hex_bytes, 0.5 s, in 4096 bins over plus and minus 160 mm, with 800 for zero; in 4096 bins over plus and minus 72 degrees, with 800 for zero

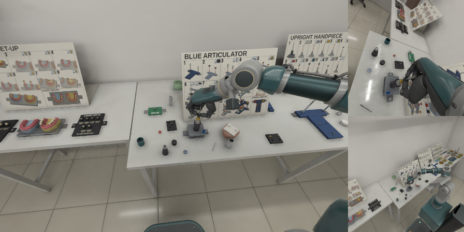R 95 404 354, 0 100 0, -93 0 38, 4, tips 17 32 107, 18 59 108, 6 44 69, -10 41 62, -21 39 56. Base. Head -6 49. Camera 520, 0 75 66, 100 0 0

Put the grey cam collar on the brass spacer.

801800849800800800ECE8027D68077F582C80D800800800800800800800800800800800800800800
